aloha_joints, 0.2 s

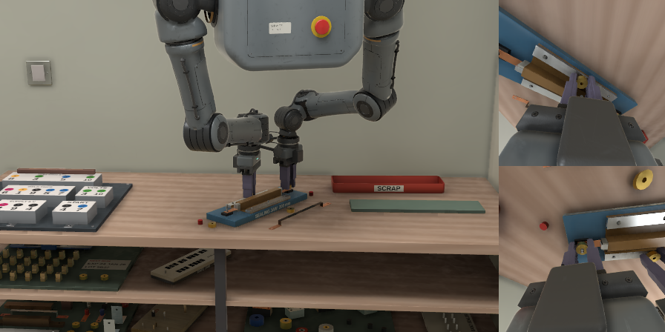R joints 25 15 -35 70 -78 -63 -115, 440 -140 47, -1 0 -100, -64 77 1, 21. L joints 6 -9 -39 77 41 -85 59, 390 -4 46, 0 0 -100, 87 -49 0, 21. Torso joints 634. Base. Camera -1661 488 713, 94 -23 -27, -24 -97 -1
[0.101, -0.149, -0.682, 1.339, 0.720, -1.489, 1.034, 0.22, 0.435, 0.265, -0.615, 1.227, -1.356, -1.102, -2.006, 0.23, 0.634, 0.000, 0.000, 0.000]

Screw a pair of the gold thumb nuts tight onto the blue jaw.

[0.094, -0.124, -0.674, 1.361, 0.568, -1.498, 0.867, 0.00, 0.384, 0.220, -0.507, 1.227, -1.338, -1.188, -1.800, 0.00, 0.635, 0.000, 0.000, 0.000]
